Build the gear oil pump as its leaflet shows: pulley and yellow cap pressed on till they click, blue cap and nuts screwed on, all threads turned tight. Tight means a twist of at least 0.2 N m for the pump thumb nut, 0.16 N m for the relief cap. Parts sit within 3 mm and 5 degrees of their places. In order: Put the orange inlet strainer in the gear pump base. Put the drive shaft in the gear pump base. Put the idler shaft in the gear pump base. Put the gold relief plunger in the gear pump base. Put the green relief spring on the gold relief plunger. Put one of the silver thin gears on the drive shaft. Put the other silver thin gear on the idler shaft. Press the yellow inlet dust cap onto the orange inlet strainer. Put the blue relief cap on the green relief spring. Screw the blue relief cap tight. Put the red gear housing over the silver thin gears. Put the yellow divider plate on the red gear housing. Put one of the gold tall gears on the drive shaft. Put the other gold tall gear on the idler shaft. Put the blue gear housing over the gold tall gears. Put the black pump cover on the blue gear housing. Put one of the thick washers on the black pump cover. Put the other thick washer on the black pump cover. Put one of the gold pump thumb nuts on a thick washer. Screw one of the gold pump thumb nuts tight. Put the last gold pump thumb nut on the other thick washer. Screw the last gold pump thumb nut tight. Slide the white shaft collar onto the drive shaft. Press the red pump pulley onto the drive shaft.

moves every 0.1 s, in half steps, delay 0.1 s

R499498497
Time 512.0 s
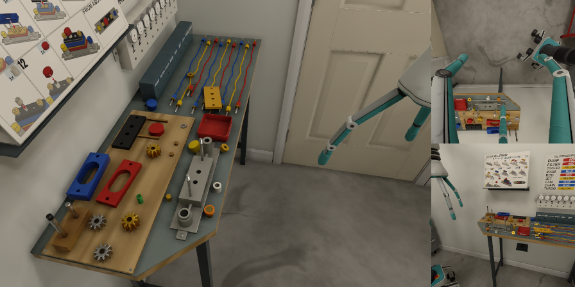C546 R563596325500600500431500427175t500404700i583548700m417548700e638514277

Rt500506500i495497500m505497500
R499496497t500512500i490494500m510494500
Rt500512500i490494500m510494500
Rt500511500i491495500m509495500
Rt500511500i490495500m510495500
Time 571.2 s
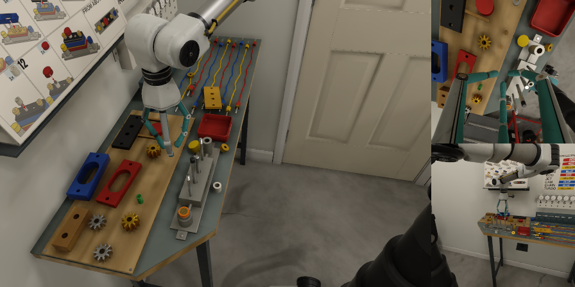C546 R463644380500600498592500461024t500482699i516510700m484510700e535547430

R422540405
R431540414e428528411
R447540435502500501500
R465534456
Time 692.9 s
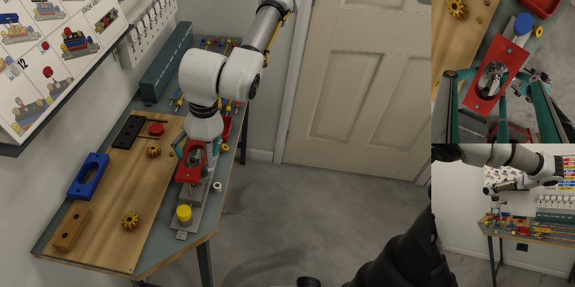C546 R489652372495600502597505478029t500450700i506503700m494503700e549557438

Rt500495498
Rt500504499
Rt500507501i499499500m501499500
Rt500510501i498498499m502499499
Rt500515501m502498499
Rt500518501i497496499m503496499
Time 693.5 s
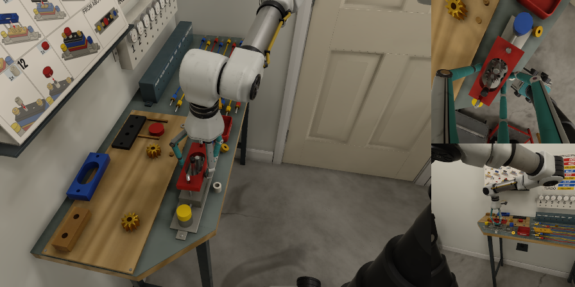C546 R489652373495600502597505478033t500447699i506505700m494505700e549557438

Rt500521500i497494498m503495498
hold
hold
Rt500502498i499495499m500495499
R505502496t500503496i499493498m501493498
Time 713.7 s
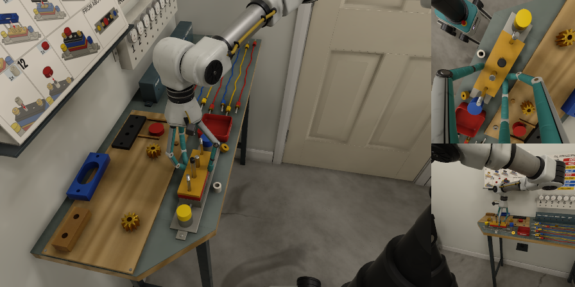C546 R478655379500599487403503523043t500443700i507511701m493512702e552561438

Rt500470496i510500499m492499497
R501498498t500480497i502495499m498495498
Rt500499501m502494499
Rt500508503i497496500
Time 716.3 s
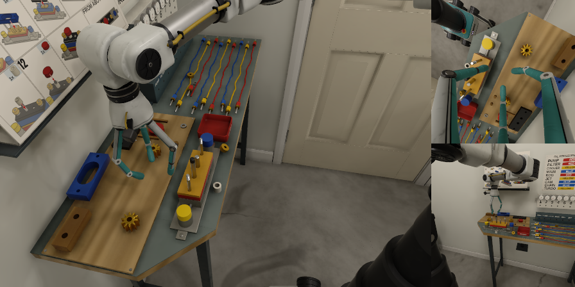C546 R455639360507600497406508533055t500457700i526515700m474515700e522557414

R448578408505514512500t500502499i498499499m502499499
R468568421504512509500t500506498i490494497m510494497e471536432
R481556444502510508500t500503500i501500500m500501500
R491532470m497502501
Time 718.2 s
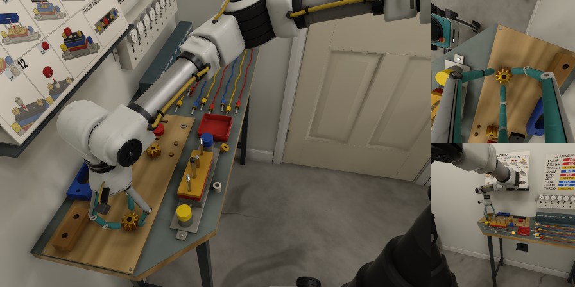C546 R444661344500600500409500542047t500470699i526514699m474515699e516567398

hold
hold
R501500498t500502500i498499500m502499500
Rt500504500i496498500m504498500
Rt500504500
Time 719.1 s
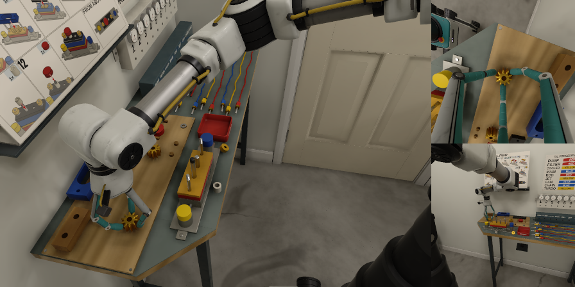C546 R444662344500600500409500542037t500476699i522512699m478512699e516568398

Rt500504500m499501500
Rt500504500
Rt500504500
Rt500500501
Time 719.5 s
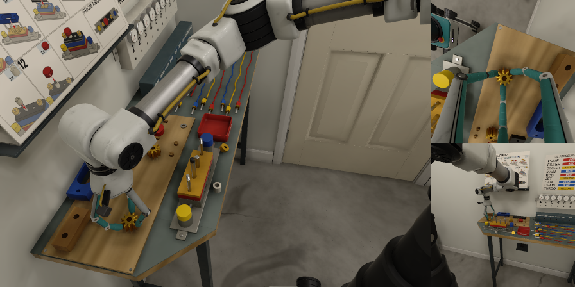C546 R444662344500600500409500542035t500481699i523513699m477513700e516568398

R503496499t500505498i493495498m508496498
R506480501t500511496i484490495m517491495
R511460504500498500500t500517494i478487493m522488493
R523432512500496500500i480489493m520488493
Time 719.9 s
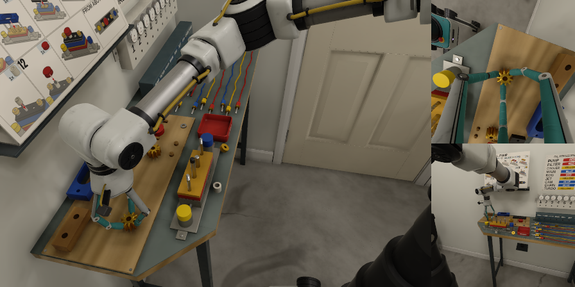C546 R445661344500600500409500542027t500485698i520511698m481511699e517567399

R539412521500494500500t500509498i487494497m513492496e517456557
R553396531500492500500t500510497i486493496m514491495e530448575
R567392541500490500500t500512496i483491494m517490494e536444581
R577396547501488498500t500513495i481489493m519488493
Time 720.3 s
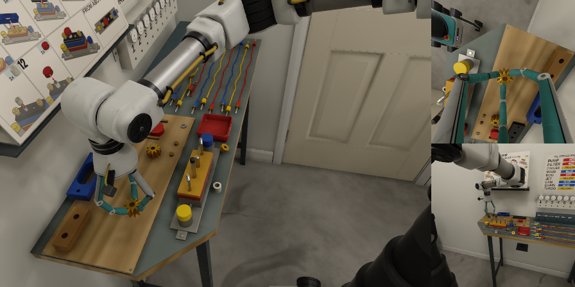C546 R451646348499600500408500539026t500485698i519511699m481511699e521559411

R582404550501488498500
R591416554501486498500
R597432560501486498500
R601456562499484497500
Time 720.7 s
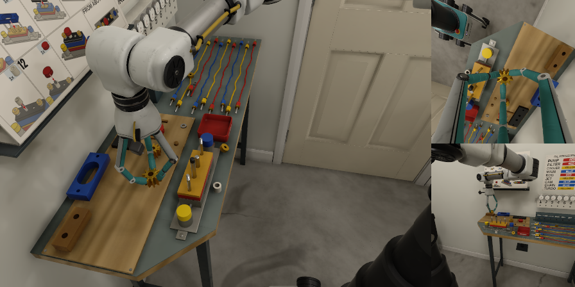C546 R463632357499600500406499533025t500486698i519511699m481511699e528553422

R597478560499486497500
R577500547501488498500
R554512530501492498500
R529514514
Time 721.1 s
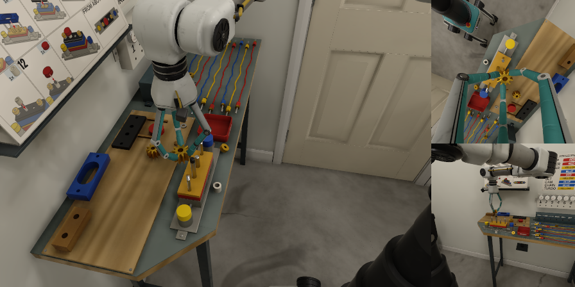C546 R480627368500600500403500524025t500486698i519511699m481511699e543551436

hold
hold
hold
R502496496
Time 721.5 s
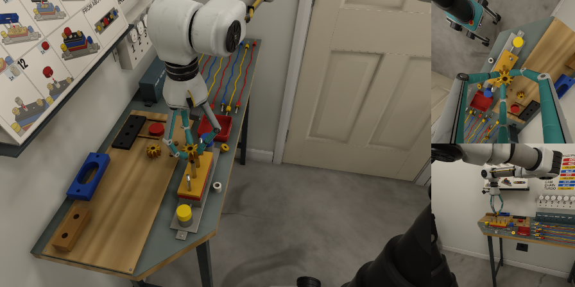C546 R483629370500600500403500523025t500486698i519511699m481511699e544551437

Re503492504
hold
hold
hold
hold
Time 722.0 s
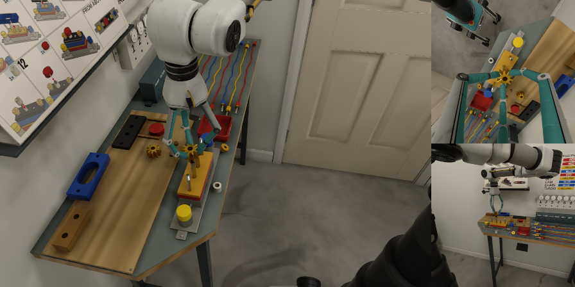C546 R483629369500600500403500523025t500486698i519511699m481511699e544550437

R504502497502500505500
R506506497502498508500
R508510498
R506510497t500512497
R502510496
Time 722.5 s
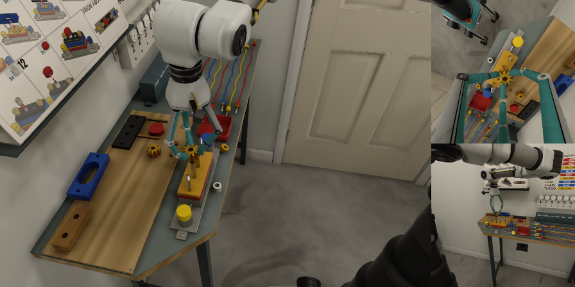C546 R483630369497600501403497522025t500486698i519511699m481511699e546551437

R500510496
hold
hold
hold
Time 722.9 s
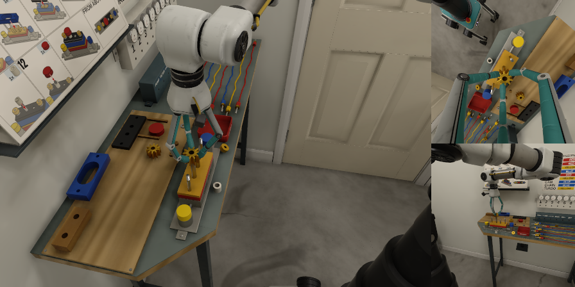C546 R483632369497600501403497522026t500485699i518511699m481510699e545552437

R504514497
R502530496
R504546497
R501550498
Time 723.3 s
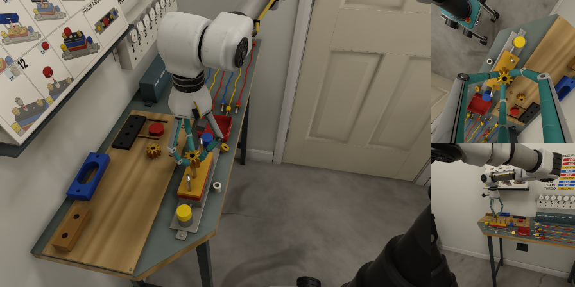C546 R483636369497600501403497522026t500485699i518511699m481510699e546553437

R502554496
R502552496501500503500
R502542496
R502530496
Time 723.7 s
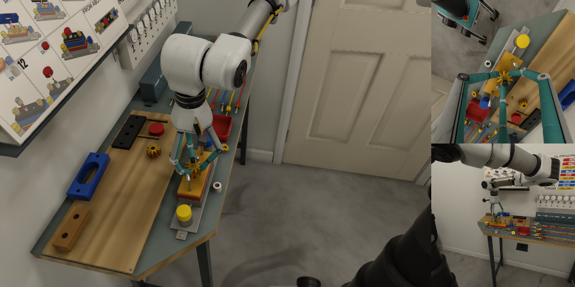C546 R483646369496600501403496522026t500485699i518511699m481510699e546559436

R501516498
hold
hold
hold
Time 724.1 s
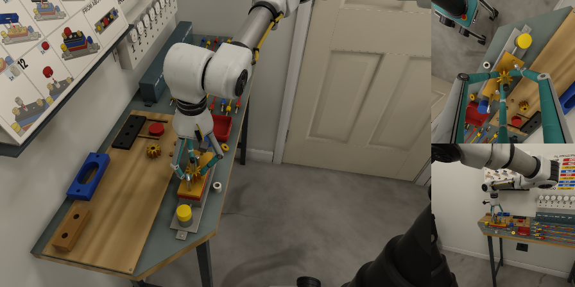C546 R483648369496600501403496522025t500485699i518511699m481510699e546560435

Rt500506498i491494497m510494497
R502496496t500499500i500500501m500500501
Ri501500500m499500500
Rt500499500i501501500m499501500
Rt500498500i501501499m499501499
Rt500497500i502501500m498501500
Rt500487500i508505500m492505500
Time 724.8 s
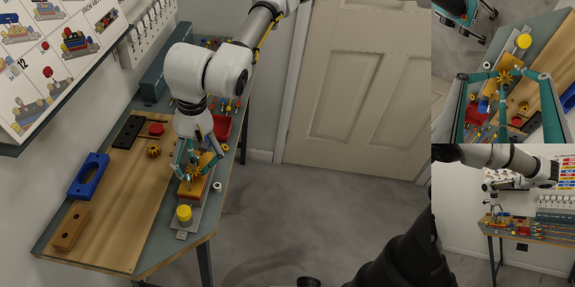C546 R483648369496600501403496522031t500482699i521512699m479512699e546560435

R501496498i508505500m491505500
R498486504i505503500m495503500
R493476512i500499500m501500500e504478509
R486464529501498498500i498498500m503499500
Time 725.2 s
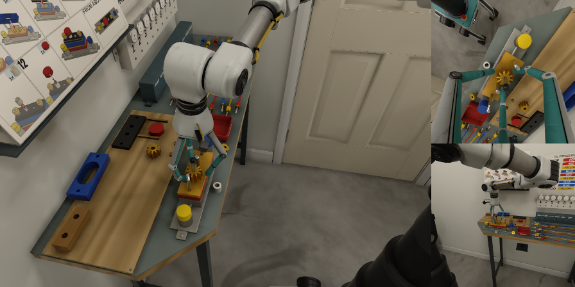C546 R483647370496600501403496522051t500470699i528516699m471516699e546559436

R478462545499496497500m503499500
R465466560499492497500
R454476571498488499500
R436494572499484502500
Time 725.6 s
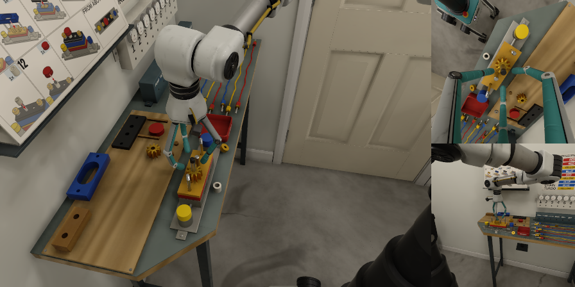C546 R479642378497600500402497519047t500470699i526515699m474515699e548554438

R422512571499482502500
R412530570498484504500
R409540571498484504500
R415548568498486504500e469516474
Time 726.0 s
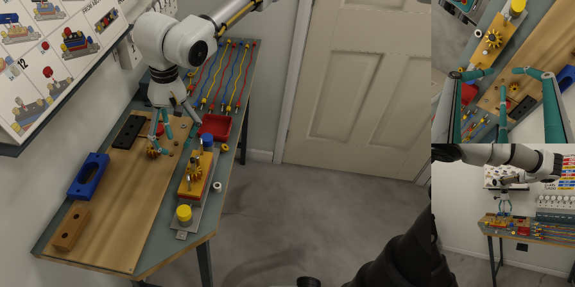C546 R465644390497600498401497509047t500470699i526515699m474515699e545555436

R427550563499488502500e463512471
R447548546499492502500e473518474
R465540531501494503500e481518481
R485526515
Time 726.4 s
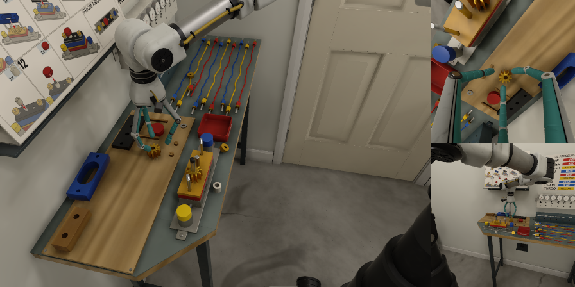C546 R452653400496600497400497503047t500470699i526515699m474515699e539558431

hold
hold
hold
hold
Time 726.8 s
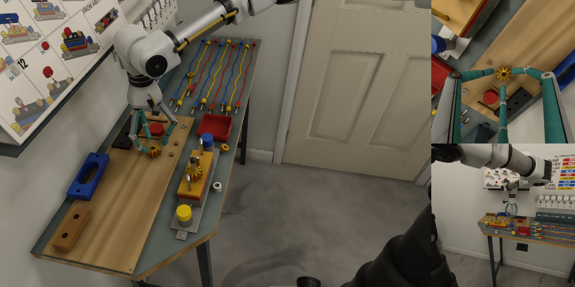C546 R451656402495600497400496502047t500470699i526515699m474515699e539558431

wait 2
R501506498
R501516498
R501524498
R502526496
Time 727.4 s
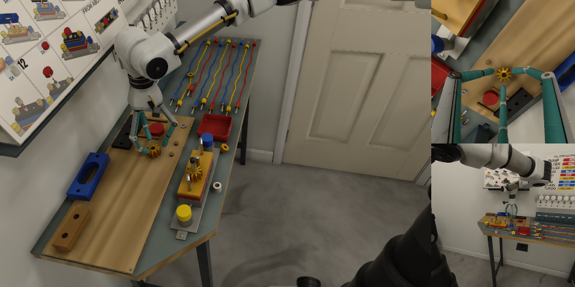C546 R451658402495600497400496502047t500470699i526515699m474515699e539560430

R502520496
R502514496
hold
hold
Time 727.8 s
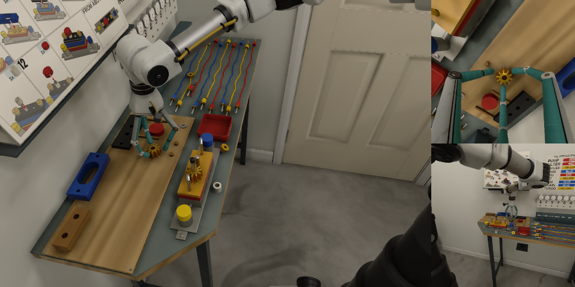C546 R451662402495600497400496502047t500470699i526515699m474515699e539561429

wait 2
R501498498t500504500i496498500m504498500
R501500498
Rm504498500
Rt500504500i496498500m504498500
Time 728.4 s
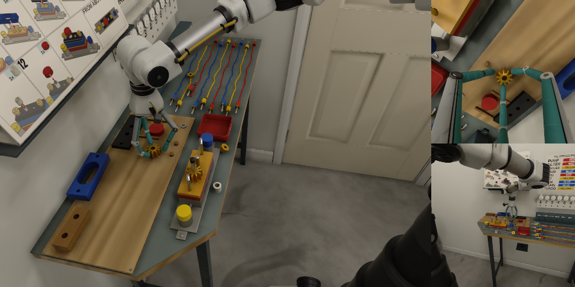C546 R451662402495600497400495502040t500473699i523513699m477513699e539561429

Rm504498500
Rt500503500i501501500m499500500
Rt500503501m499501500
Rt500503501
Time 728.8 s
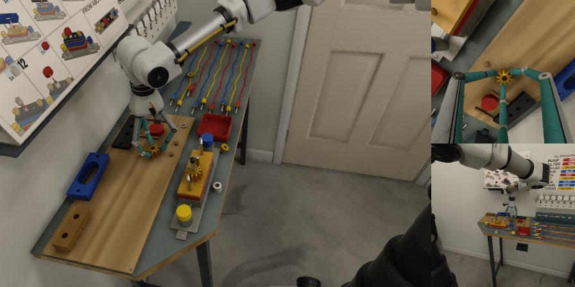C546 R451662402495600497400495502037t500478699i523513699m478512700e539561429

Rt500504500i500501500
Rt500505500
Rt500505500i500501500
R502494496t500505500
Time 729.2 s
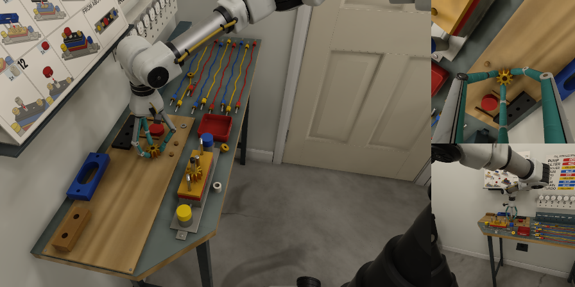C546 R451662402495600497400495502034t500483700i524514699m478513700e539561429

R506478494500498500500t500504498i493496498m507496498
R512458491500494500500t500509496i485491496m515491495
R528430479500484500500t500514494i480488493m522487492
R545410468500472500500m518488493
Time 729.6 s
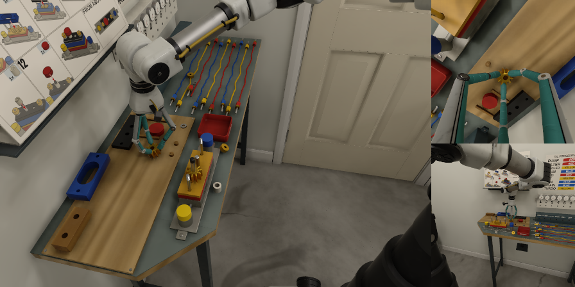C546 R453657401495600497400495498008t500492696i510506695m490506696e540559431

R563400455500460500500t500510497i489493497m513492496e534448539
R578402445501452498500t500508499e538448539
R574422447501454498500t500494505i507503506m494503506e534462530
R550454463t500496504i505502505m495502505
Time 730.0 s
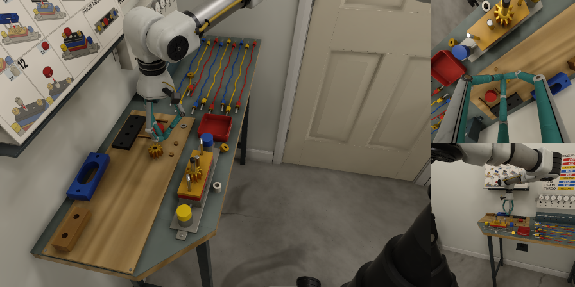C546 R464641393496600497404495473000t500495697i506504696m494504696e547551438

Rt500499503i503501504m497501504
Rt500504501i498499501m503498501
Rt500505500i496498500
R501496498500500500500i495498500m505497500
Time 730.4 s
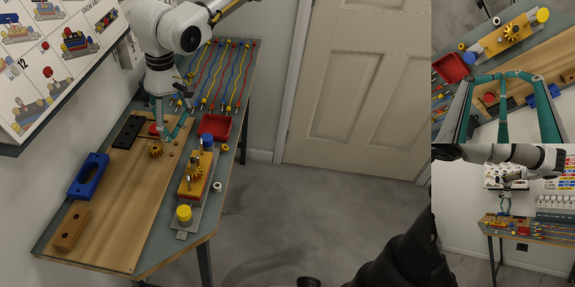C546 R467639391497600496405496468002t500495700i508505700m493504700e548550439

Ri495498500m505497500
Ri495497500
R502498496t500505498i495497498m506496497
Rt500507498i494496497m507495497
Ri494496497
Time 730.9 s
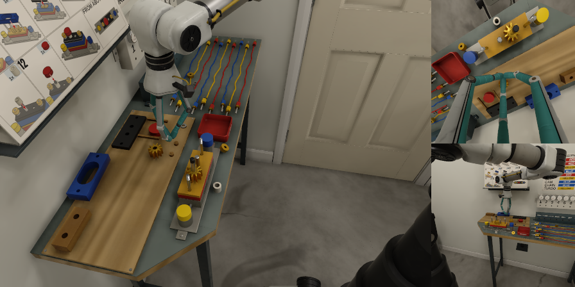C546 R467638391497600496405496468000t500496700i506504700m495503701e548550439

Rt500506498i494496497m507496497
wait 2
R499490502502498501500t500502498i497498498m504497497
R494478503502496501500t500489499i507504499m493504499
R481474515502490501500t500477500i517510500m482510500
R464482524501480503500t500476500i519511500m480511500
